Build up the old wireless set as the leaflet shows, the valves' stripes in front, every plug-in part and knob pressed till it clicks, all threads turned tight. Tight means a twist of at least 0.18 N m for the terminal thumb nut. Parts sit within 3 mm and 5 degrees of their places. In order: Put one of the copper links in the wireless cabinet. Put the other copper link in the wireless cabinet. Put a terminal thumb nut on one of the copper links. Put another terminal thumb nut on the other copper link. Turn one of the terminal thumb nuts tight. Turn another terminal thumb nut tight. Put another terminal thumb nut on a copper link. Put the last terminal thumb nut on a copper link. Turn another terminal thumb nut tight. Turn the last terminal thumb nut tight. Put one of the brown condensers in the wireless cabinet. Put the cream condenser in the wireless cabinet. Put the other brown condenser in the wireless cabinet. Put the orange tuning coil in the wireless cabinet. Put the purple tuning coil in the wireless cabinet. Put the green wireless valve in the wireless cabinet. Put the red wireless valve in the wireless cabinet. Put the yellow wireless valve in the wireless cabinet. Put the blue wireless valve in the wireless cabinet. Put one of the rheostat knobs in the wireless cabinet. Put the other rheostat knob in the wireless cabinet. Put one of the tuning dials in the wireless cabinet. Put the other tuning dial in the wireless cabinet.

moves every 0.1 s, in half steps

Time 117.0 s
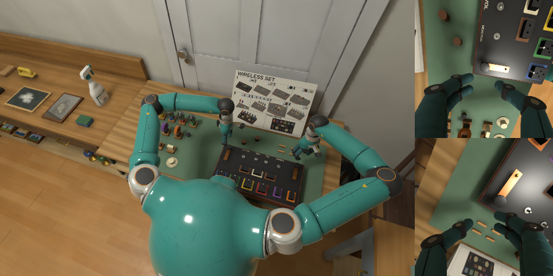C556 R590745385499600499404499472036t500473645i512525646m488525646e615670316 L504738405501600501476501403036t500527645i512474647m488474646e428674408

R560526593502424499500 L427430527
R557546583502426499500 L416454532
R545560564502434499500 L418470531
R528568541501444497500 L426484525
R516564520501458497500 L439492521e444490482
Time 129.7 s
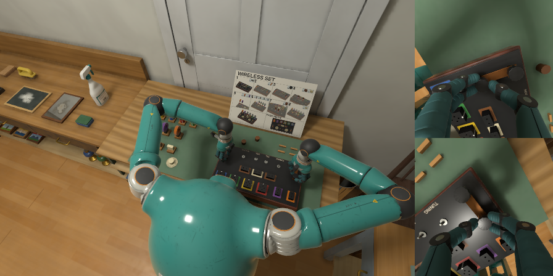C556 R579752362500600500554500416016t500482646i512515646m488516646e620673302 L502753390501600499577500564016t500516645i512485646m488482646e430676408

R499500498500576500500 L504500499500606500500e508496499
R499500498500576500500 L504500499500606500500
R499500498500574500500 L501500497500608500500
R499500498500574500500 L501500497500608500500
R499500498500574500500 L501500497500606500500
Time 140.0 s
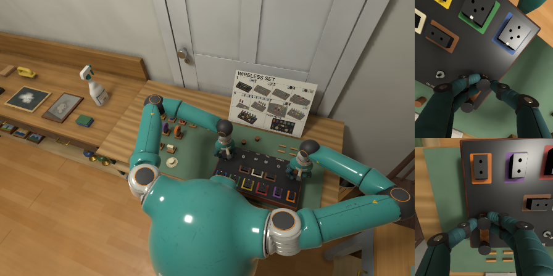C556 R579753361500600499408500540016t500481645i512513646m488514646e620674302 L501753390501600501400502493016t500518646i512486647m488485646e431675408

R500498500500562500500 L500500500500560500500
L502500499500524500500
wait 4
Rt500514495i500488495
hold
hold
Rt500507498i500494498m500494498 L500500500500498500500t500492497i500506498m500506498
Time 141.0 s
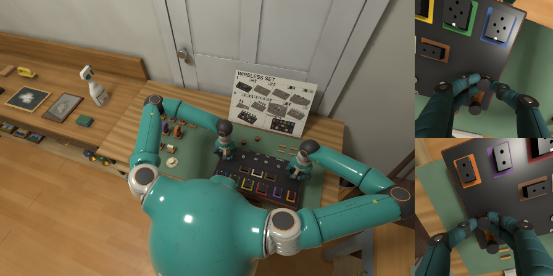C556 R579753361500600500417500556016t500481645i512513646m488514646e620674302 L502753390502600501401501512016t500519646i512486647m488485646e430676408

R500498500500496500500t500500499i500500501m500499500 L500500500500494500500t500499500i500501500m500501500
R500498500500484500500t500499500i500502500m500502500 L500500500500484500500t500502500i500499500m500498500
R503498501500468500500t500498500i500503500m500503500 L500500500500468500500t500502500i500497500m500497500
R503500501500438500500t500497500i500503499m500504500 L500500500500436500500t500503500i500496500m500496500e502494499
R500500500500408500500t500494500i500508499m500507500 L500500500500408500500t500506500i500491500m500493500
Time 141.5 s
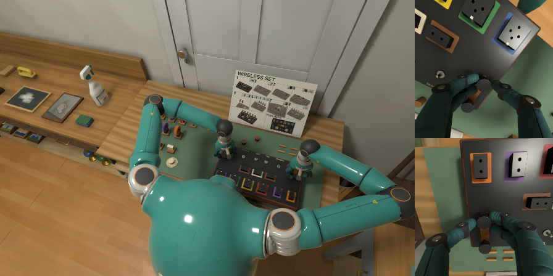C556 R579752361500600500403500524024t500477645i512518647m488518647e620674302 L502753390501600501403502476023t500522646i512482647m488482647e431675408

R500500500500396500500t500496500i500508499 L500500500500396500500t500505500
R500500500500392500500t500499500i500506500 L500500500500392500500t500502500
R500500500500392500500i500502500e500494500 L500500500500392500500t500499499i500498499
R500500500500392500500m500501500 L500500500500392500500
R500500500500392500500 L500500500500392500500
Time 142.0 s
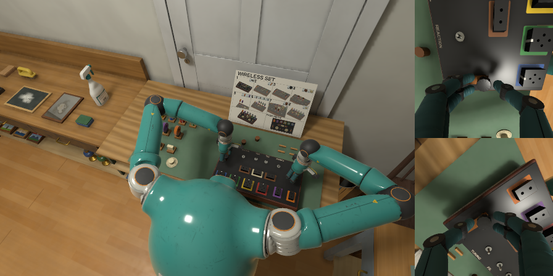C556 R579752361500600500421500438032t500475645i512524646m488523647e620673302 L502753390500600501459501409032t500525645i512476646m488477647e431676408

R500498500500394500500 L502500499502394499500e502496499
R500500500500394500500 L500500500500394500500
R500500500501392502500 L500498500500392500500
R500502500500392500500 L500500500500392500500
R500500500500392500500e499494503 L500500500500392500500
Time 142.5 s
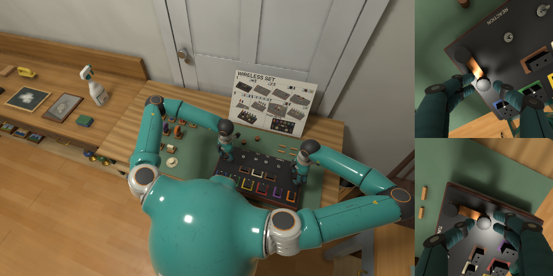C556 R579752361500600500519500402032t500475645i512524646m488524647e620674302 L502753390500600500563500422031t500525645i512476646m488476647e431676408

R498500501500392500500 L500500500500392500500
R500498500500394500500 L500500500500392500500e498496501
R500500500500392500500 L500500500500392500500
R500500500501392502500 L500500500502392499500
R500500500500392500500 L500500500500392500500
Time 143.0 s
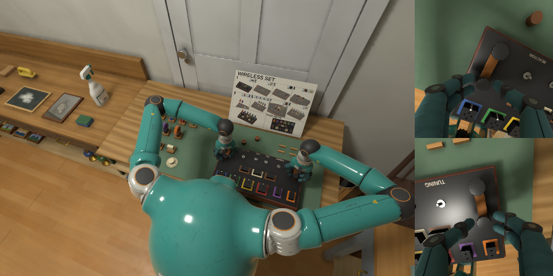C556 R579752361499600500593501463032t500475645i512524646m488524647e620674302 L502753390500600500599500511031t500525645i512476646m488476647e431676409

R500500500500392500500e499496503 L500500500500392500500
R500500500500392500500 L500500500500390500500
R500498500500394500500 L500500500500394500500e497496499
R500500500500392500500 L500500500500394500500
R500500500500392500500 L500498500500392500500
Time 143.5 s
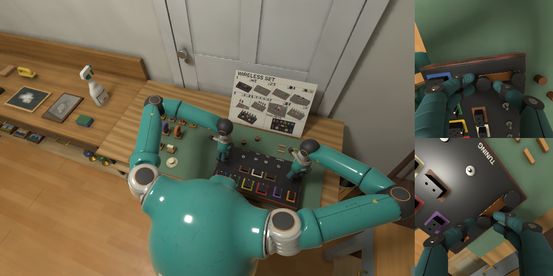C556 R579752361500600499581500559032t500475645i512524646m488524647e620673302 L502753390501600499544500590031t500525645i512476646m488476647e430676408

R500502500498392501500 L500502500500392500500
R500500500498392501500 L500500500500392500500
R500500500500392500500e500494500 L500500500500390500500e498496501
R500498500500392500500 L500500500500392500500
R500498500500392500500 L500500500500392500500
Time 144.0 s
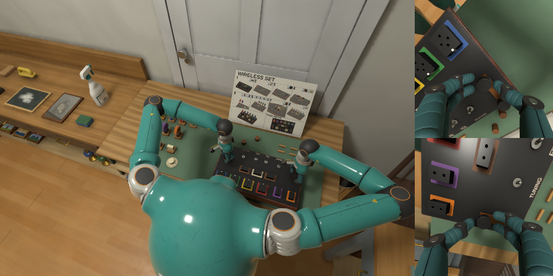C556 R579752361501600499493501600032t500475645i512524646m488524647e620673303 L502753390502600500447501585031t500525645i512476646m488476647e430677408

R500500500501400502500 L500500500500400500500
R502502499500438500500 L500500500500438500500
R500500500500476500500 L500500500500476500500
hold
R500500500
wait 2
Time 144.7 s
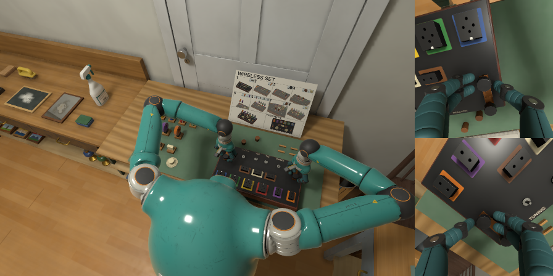C556 R579752361500600500457500590032t500475645i512524646m488524647e620674302 L502753390502600500419501559031t500525645i512476646m488476647e430677409

hold
R500502500
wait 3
Rt500505500i500496500m500495500 Lt500496500i500504500m500505500
hold
Ri500496500m500495500 Lt500496500m500505500
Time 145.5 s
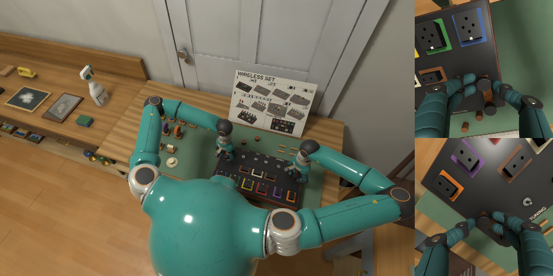C556 R579753361500600500457500590026t500478645i512521646m488521647e620674302 L502753390502600500419501559026t500522645i512478646m488479647e430677409

Rt500505500i500496500m500495500 Lt500496500i500504500m500505500
Rt500499500i500496500m500495500 Lt500498500i500504500m500505500
Rt500499500i500496500m500495500 Lt500501500m500505500
Ri500496500m500498500 Li500504501m500505500
Ri500496501m500500499 Li500504501m500500499
Ri500496501m500501500 Li500504500m500500499
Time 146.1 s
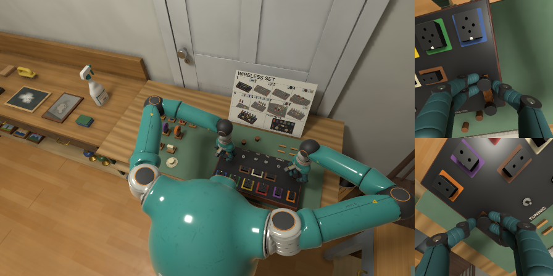C556 R579752361500600500457500590020t500478646i512516646m488516647e620674302 L502753390502600500419501559020t500522645i512484647m488485647e430677409

Rt500504499i500498499m500496499 Li500501500m500502500
Rt500509497i500495497m500492498 Lt500494498i500504498m500506499
Rt500509497i500495497 Lt500491497i500507497m500509498
R500500500500516500500t500509497i500493497m500492497 L500500500500516500500t500492498m500507498
R500500500500542500500t500510497m500492497 L500500500500542500500t500492497m500508497
R500500500500570500500i500492498m500491497e499496503 L500500500500570500500t500491497i500508497m500509497
R500500500500590500500 L500500500500590500500t500490497e500492500
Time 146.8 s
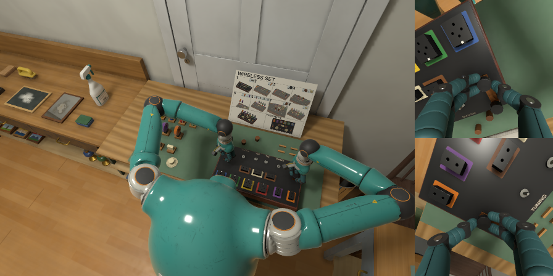C556 R579753361500600500484501599017t500481645i512515646m488514646e620674302 L502753390502600500439501580017t500520645i512486646m488486647e430677409

R500500500500602500500 L500500500500602500500i500509497
R500500500500604500500 L500498500500604500500t500489496
R499500498500606500500t500511496i500493497 L500500500500604500500m500510496
R497500499500606500500t500510496 L500500500500606500500t500488496i500509497
R498500501500606500500e499496503 L500500500502606499500t500487495i500511496m500512495e502494499
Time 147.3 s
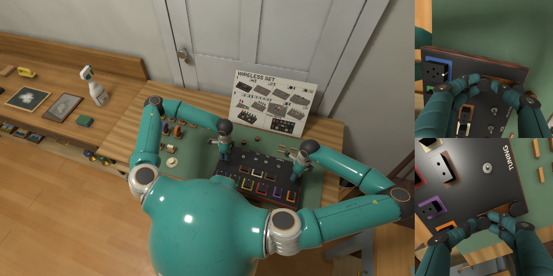C556 R579753361500600499565501576017t500481645i512515647m488514647e620674302 L502753390501600499521501598016t500520645i512486646m488487647e430677409

R498500501500606500500t500511496i500492497m500490496 L500500500502606499500t500486495
R498500501500606500500t500512496i500491497m500489496 L501498502500606500500
R498500501500604500500t500514495i500489496m500487495 L501500502500606500500
R498500501500606500500e500496500 L500500500500608500500
R498500501500608500500 L500498500500608500500e504494500
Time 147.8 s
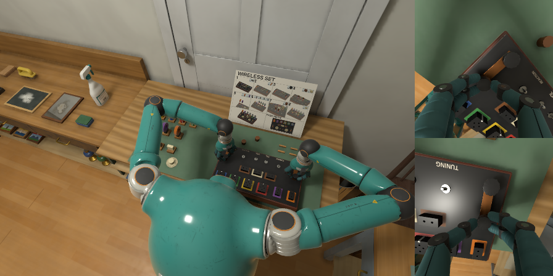C556 R579753361500600499599500488016t500481645i512515646m488514647e620674302 L502753390501600499593500537016t500519645i512486646m488487647e430677408

R498500501500608500500t500513495 L502500499500606500500
R498500501500606500500 L502500499500606500500
R498500501500606500500 L502500499500606500500
R498500501500606500500e500496500 L502500499500606500500e502494499
R498500501500606500500 L502500499500606500500
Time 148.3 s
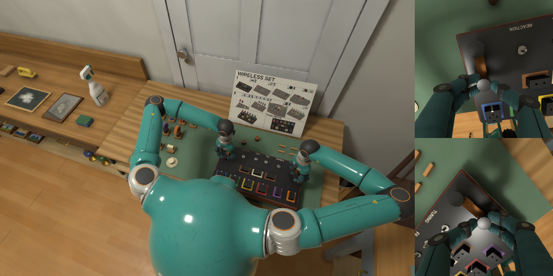C556 R579753361500600499545500411016t500481645i512515646m488514647e620674302 L502753390500600500582500443016t500519645i512486647m488486647e431676409

R498500501500606500500 L502500499500606500500
R499500503500606500500 L502500499500606500500
R499500503500606500500 L502500499500606500500e500496500
R500500500502606499500 L502500499500608500500
R500500500502606499500e498496501 L500500500500606500500
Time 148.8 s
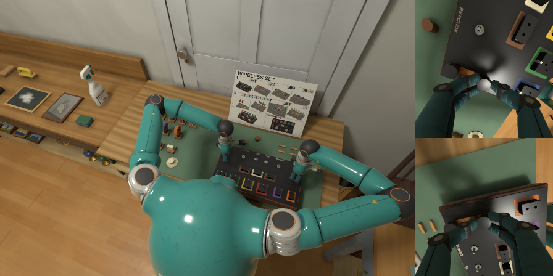C556 R579753361500600500442500418016t500481645i512515646m488514646e620674302 L502753390500600502488502401016t500519645i512486647m488486647e432676408

R501500502500606500500 L500500500500606500500
R501500502500606500500 L500500500498608501500
R501500502500606500500 L502500499498606501500e498496501
R500500500500606500500 L500500500500606500500
R500500500500606500500e499496503 L499500498500606500500
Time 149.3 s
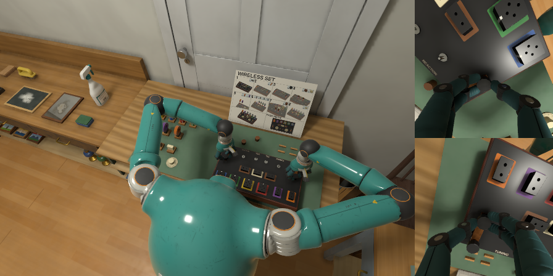C556 R579753361500600500400500493016t500481645i512515646m488514646e620674302 L502753390501600501415502447016t500519645i512486647m488487647e431675408

R500500500500606500500 L500500500500606500500
R500500500500584500500t500512495i500492497m500488495 L500500500500582500500
R500500500500542500500t500514495i500491497m500487495 L500500500500540500500
Rt500512496i500492498m500489496
Rt500509497i500494498m500491497
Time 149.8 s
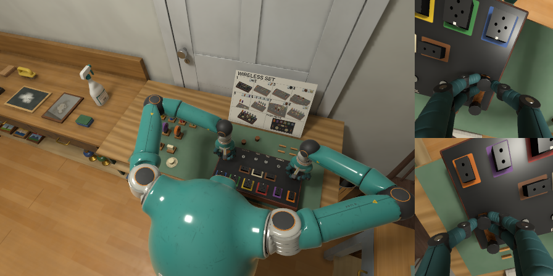C556 R579753361500600500418500557016t500481645i512514647m488514646e620674302 L502753390502600501401502511016t500519645i512486647m488487647e430676409

hold
Rt500505498i500497499m500495498 Lt500493498i500506498m500507498
R500500500500498500500t500501500i500499500m500499500 L500500500500498500500t500501500i500501500m500501500
R500500500500490500500t500499500i500501500m500501500 L499500498500490500500t500502500i500498500m500498500
R500500500500478500500t500498500i500503500m500503500 L499500498500478500500t500502500i500497500m500497500
R500500500500454500500t500497500i500504500m500504500 L499500498500454500500t500503500i500496500m500496500e504494499
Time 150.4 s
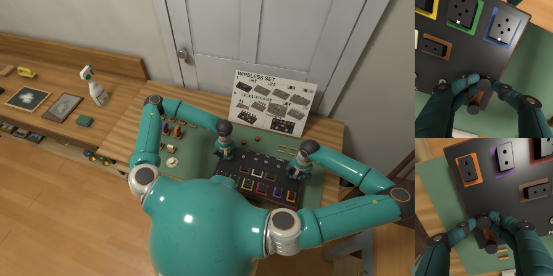C556 R579753361500600500415500553019t500479646i512516647m488515647e620674302 L502753390502600501400502505020t500521645i512485647m488485647e430676409

R500500500500422500500t500494500i500508500m500509500 L500500500500422500500t500505500i500491500m500491500
R500500500500400500500t500496500 L500500500500402500500i500493500m500491499
R500502500500392500500t500499500m500505500e499496503 L500500500500392500500t500501500m500494499
R501500502500392500500 L500500500500392500500m500498500
R500498500500390500500 L500500500500392500500
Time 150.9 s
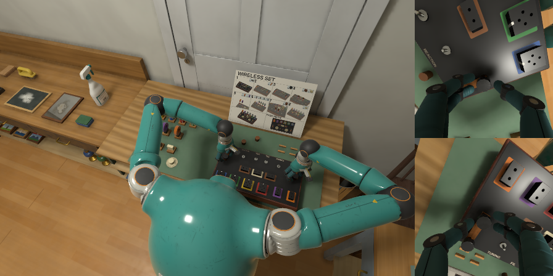C556 R579753361500600500403500475032t500474646i512524647m488524647e620674302 L502753389501600501427502432033t500526645i512476647m488476646e431676408

R500500500500392500500 L500500500500394500500e502498499
R500500500500392500500 L500500500500390500500m500501500
R500500500500392500500 L500500500499392498500
R500502500500392500500 L500500500499392498500
R500500500500392500500e500494500 L501498502500392500500
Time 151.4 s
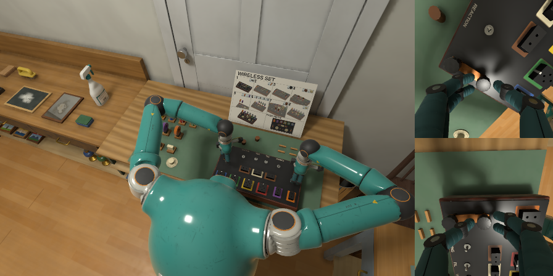C556 R579753361500600500479500402032t500475646i512524647m488524647e620675302 L502753389500600501527500404032t500525645i512476647m488476647e431676408

R500500500500392500500 L500500500500392500500
R500498500501392502500 L500500500500392500500e502496499
R500500500501392502500 L500500500500392500500
R502500499500390500500 L500500500500392500500
R500502500500392500500 L500502500500392500500
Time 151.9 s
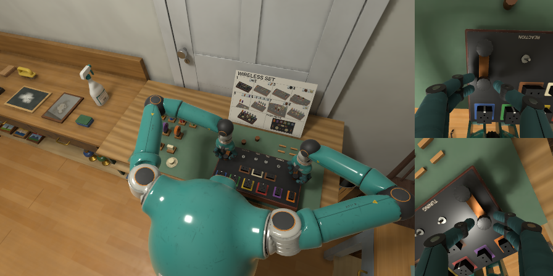C556 R579753361499600500563500423032t500475646i512524647m488524647e620674302 L502753390500600500593500462032t500525645i512476647m488476647e431676408

R500500500500392500500e499496503 L500500500500392500500
R500498500500390500500 L500500500500392500500
R500498500500392500500 L500500500500392500500e498496501
R500500500500392500500 L500500500500392500500
R500500500500392500500 L500498500500392500500
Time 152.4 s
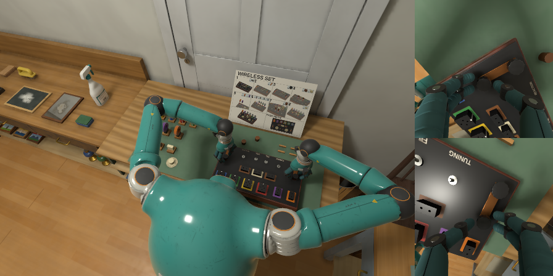C556 R579753361500600499599500513032t500475646i512524647m488524647e620674302 L502753390501600499582500558032t500525645i512476647m488476647e431676409

R500500500500392500500 L500500500500392500500
R500500500500392500500e499496503 L500500500500392500500
R500500500500392500500 L500500500500392500500
R500500500498392501500 L500500500500392500500e497496499
R500500500498392501500 L500500500500394500500
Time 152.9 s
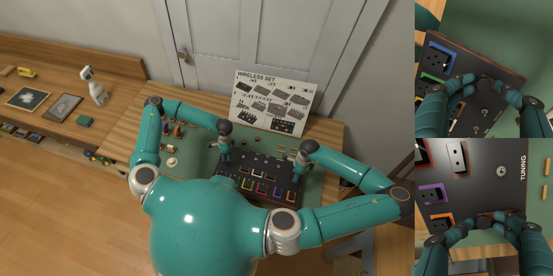C556 R579753361500600499533501594032t500475646i512524647m488524647e620674303 L501753390501600500485501599032t500525645i512476647m488476647e430677409

R500500500500392500500 L500500500500394500500
R500502500501392502500 L500502500500392500500
R500500500500418500500 L500500500499416498500
R500500500500458500500 L500500500499458498500
hold
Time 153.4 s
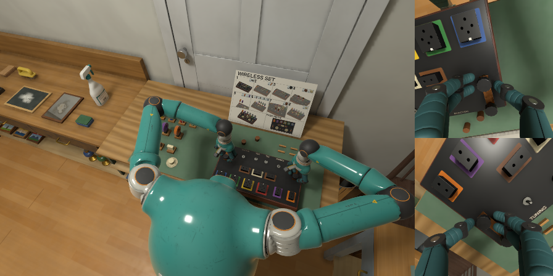C556 R579753361500600500458501591032t500475646i512524647m488524647e620674302 L502753390502600500421502561032t500525645i512476647m488476647e429678409

hold
hold
Rt500505500i500494500m500495500 Lt500495500i500506500m500505500
hold
Rt500505500i500494500m500495500 Lt500495500m500505500
Ri500494500m500494500 Lt500495500i500506500m500506500
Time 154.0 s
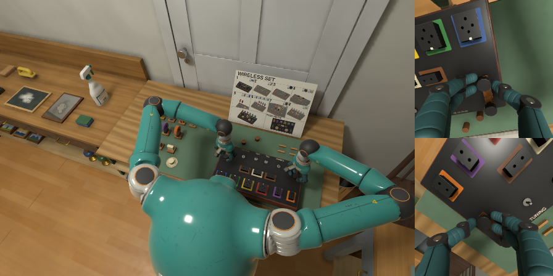C556 R579753361500600499457501590023t500479646i512519647m488519647e620674302 L502753390502600500420502560023t500521645i512481647m488480647e429678409

Rt500500499i500494500m500494500 Lt500501500i500506500m500505500
Ri500494500m500494500 Lt500501500i500506500m500506500
Ri500499500m500497500 Li500501500m500503500
Rt500508498i500495498m500496498 Lt500492498i500504498m500504498
Rt500514496i500492496m500493496 Lt500486495i500508496m500507496
Rt500517494i500488495m500489495 Lt500482493i500512495m500510495
R500500500500514500500e499492503 L500500500500514500500t500488496i500508497m500507497
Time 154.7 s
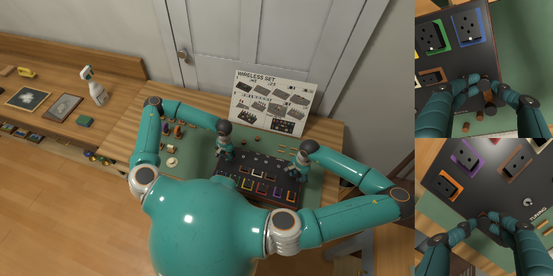C556 R579753361500600499457501590017t500480645i512514647m488515646e620674302 L502753390502600500420502560017t500519645i512485647m488485646e429678409

R500500500500542500500 L500498500500540500500t500489496e504492500
R500498500500568500500 L500498500500568500500
R501498502500590500500 L500498500500590500500
R501500502500602500500 L500498500502602499500
R500500500500606500500 L499500498502606499500
